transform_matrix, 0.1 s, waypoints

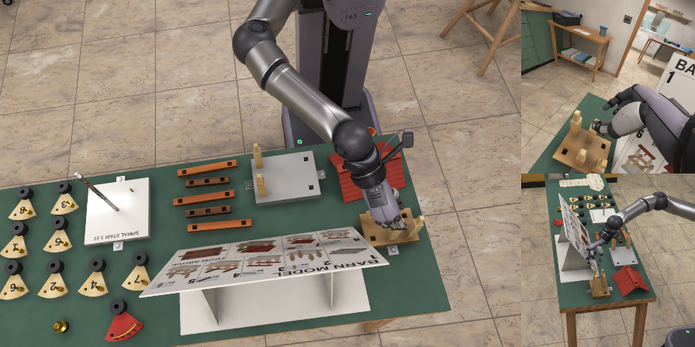R 674 -32 159, 4 51 -86, 100 -8 -1, 15, tips 13 20 105, 13 59 106, 5 36 62, -9 34 55. Base. Camera 930 -272 958, -44 -3 -90, 11 99 -9
matrix: 0.073 0.997 0.036 0.674 0.854 -0.081 0.514 -0.032 0.515 -0.007 -0.857 0.159; gripper: 0.015; thumb: 0.013 0.020 0.105; index: 0.013 0.059 0.106; middle: 0.005 0.036 0.062; ring: -0.009 0.034 0.055
base: 0.000 0.000 0.000

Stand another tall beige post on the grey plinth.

matrix: 0.054 0.998 0.026 0.676 0.855 -0.059 0.515 -0.027 0.516 -0.005 -0.857 0.143; thumb: 0.013 0.019 0.105; index: 0.013 0.058 0.106; ring: -0.009 0.034 0.054
